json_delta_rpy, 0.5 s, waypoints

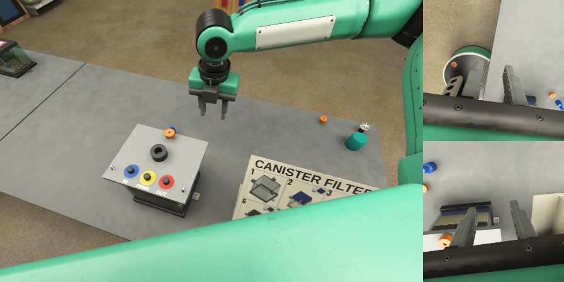R 484 -89 230, -1 0 -100, -41 -91 0, 46. L 402 496 317, -1 0 -100, 88 -48 -1, 28. Base. Camera 124 -12 635, 55 -11 -83, -19 -98 0

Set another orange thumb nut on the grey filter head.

{"right": {"position": {"x": 20.8, "y": -136.5, "z": -30.5}, "rotation": {"roll": 0.0, "pitch": 0.2, "yaw": 3.2}}, "left": {"position": {"x": -1.9, "y": 6.7, "z": -0.2}, "rotation": {"roll": 0.3, "pitch": 0.2, "yaw": 0.0}}, "base": {"forward": -0.1, "left": 0.0, "turn_left": 0.0}}
